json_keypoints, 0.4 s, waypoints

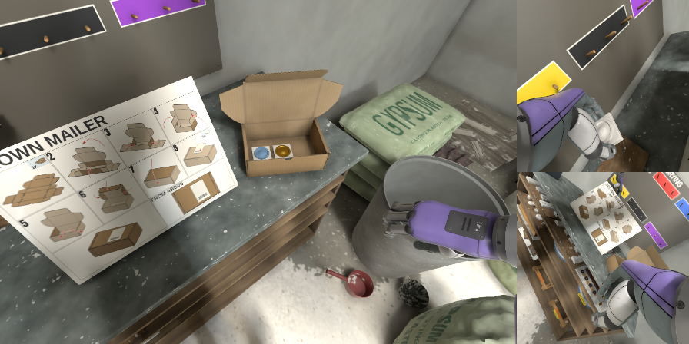R 288 -275 144, 24 -7 -97, 52 85 7, 33, tips 15 23 124, 21 71 125, 4 71 125, -12 71 121. L 502 557 226, -3 -7 -100, -99 -11 4, 51, tips 15 -16 125, 21 -82 125, 4 -82 125, -13 -82 122. Base. Head -2 54. Camera 146 -2 558, 58 -2 -81, -3 -100 0
{"right": {"points": [259.1, -266.1, 260.7, 273.9, -297.3, 142.7, 301.7, -252.1, 146.2], "thumb": [14.9, 22.8, 124.1], "index": [21.1, 71.0, 125.2], "middle": [4.0, 71.0, 125.4], "ring": [-12.2, 71.5, 121.3]}, "left": {"points": [505.5, 565.2, 346.0, 466.8, 552.8, 227.6, 537.4, 560.8, 225.1], "thumb": [15.5, -16.0, 124.5], "index": [20.8, -82.0, 125.3], "middle": [3.9, -82.3, 124.9], "ring": [-12.9, -82.0, 121.6]}, "base": [0.0, 0.0, 0.000], "head": [-0.029, 0.947]}

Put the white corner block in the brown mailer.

{"right": {"points": [259.1, -265.8, 260.8, 273.7, -297.1, 142.9, 301.5, -252.0, 146.3], "thumb": [15.0, 22.6, 124.1], "index": [21.0, 71.1, 125.2], "middle": [4.0, 71.1, 125.4], "ring": [-12.2, 71.6, 121.3]}, "left": {"points": [541.7, 433.7, 429.8, 520.8, 426.1, 308.6, 577.0, 422.1, 312.3], "thumb": [16.1, -33.6, 121.6], "index": [20.8, -73.0, 124.5], "middle": [4.0, -77.7, 124.2], "ring": [-12.7, -79.6, 121.6]}, "base": [0.0, 0.1, 0.000]}
